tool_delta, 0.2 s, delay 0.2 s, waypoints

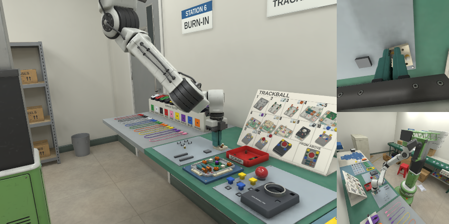R 214 415 1114, 0 100 0, 87 0 50, 9. Base. Camera 440, -1 22 98, 100 5 0

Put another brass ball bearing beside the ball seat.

R500500499500500434491 B500500500
